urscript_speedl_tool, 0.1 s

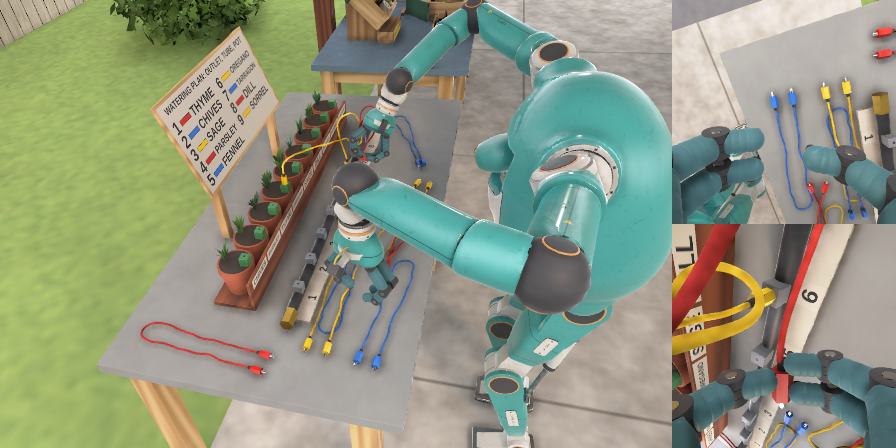R 7 828 1255, -46 86 -22, 87 49 5, 5, tips 0 -13 130, 12 8 131, -12 11 131. L -16 701 635, -3 100 0, -82 -2 57, 26, tips 0 22 129, 12 -21 130, -12 -21 130. Base. Camera 933, -5 65 76, 100 8 0

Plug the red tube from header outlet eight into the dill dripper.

speedl(in_tool([0.060, -0.153, -0.065, 1.06, 0.13, -1.30]), a=5) # right
rq_move(255) # right
set_thumb([0.000, 0.000, 0.000]) # right
set_index([0.000, 0.000, 0.000]) # right
set_middle([0.000, 0.000, 0.000]) # right
speedl(in_tool([0.000, 0.000, 0.000, 0.00, 0.00, 0.00]), a=5) # left
rq_move(202) # left
set_thumb([0.000, 0.000, 0.000]) # left
set_index([0.000, 0.000, 0.000]) # left
set_middle([0.000, 0.000, 0.000]) # left
set_base([0.000, 0.000, 0.00])
